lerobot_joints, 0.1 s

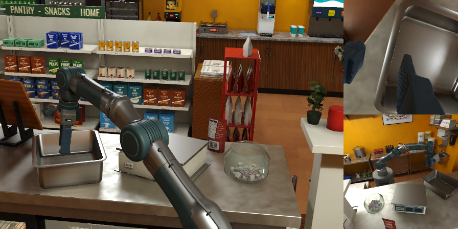R joints -51 48 33 3 87 119, 487 591 179, 9 19 -98, 91 37 16, 48. Torso joints 444. Camera -896 48 812, 93 11 -34, 13 -99 2
{"j1.pos": -51.3, "j2.pos": 47.9, "j3.pos": 32.6, "j4.pos": 3.1, "j5.pos": 87.5, "j6.pos": 118.5, "grip.pos": 54, "t1.pos": 444.1}

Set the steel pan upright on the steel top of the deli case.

{"j1.pos": -51.4, "j2.pos": 46.8, "j3.pos": 33.1, "j4.pos": 3.0, "j5.pos": 87.9, "j6.pos": 118.4, "grip.pos": 54, "t1.pos": 444.0}
